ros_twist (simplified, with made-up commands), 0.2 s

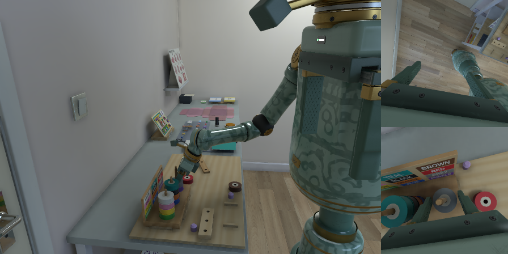R 525 -221 72, 49 -6 -87, -13 -99 0, 63. L 292 449 500, 0 0 -100, 0 -100 0, 110. Base. Camera 441 725 611, 2 -95 -31, -100 -1 -3

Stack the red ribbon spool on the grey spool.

right_twist: {linear: {x: -0.039, y: 0.002, z: 0.041}, angular: {x: 0.00, y: 0.00, z: 0.00}}
right_gripper: {position: 0.063}
left_twist: {linear: {x: 0.000, y: 0.000, z: 0.000}, angular: {x: 0.00, y: 0.00, z: 0.00}}
left_gripper: {position: 0.110}
cmd_vel: {linear: {x: 0.000, y: 0.000}, angular: {z: 0.00}}
